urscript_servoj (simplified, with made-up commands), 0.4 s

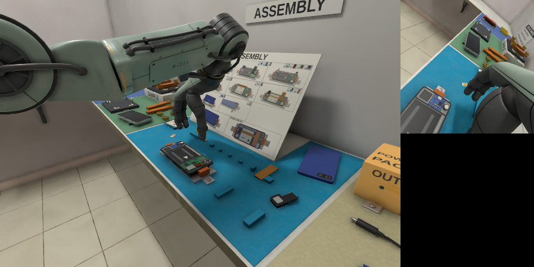R joints -16 19 80 37 -96 -84, 524 250 67, 0 -1 -100, -25 97 -1, 83, tips 20 5 149, 31 108 150, 8 108 150, -13 48 80. Torso joints 782. Camera 374 -263 301, 29 86 -43, 94 -34 -4
servoj([-0.2717, 0.3324, 1.3941, 0.6430, -1.6829, -1.4619])
rq_move(70)
set_thumb([0.020, 0.005, 0.149])
set_index([0.031, 0.108, 0.150])
set_middle([0.008, 0.108, 0.150])
set_ring([-0.013, 0.048, 0.080])
set_torso([0.782])

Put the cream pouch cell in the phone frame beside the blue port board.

servoj([-0.4379, 0.4430, 1.2098, 0.6439, -1.5757, -1.4464])
rq_move(81)
set_thumb([0.020, 0.010, 0.149])
set_index([0.031, 0.105, 0.150])
set_middle([0.008, 0.106, 0.150])
set_ring([-0.014, 0.048, 0.080])
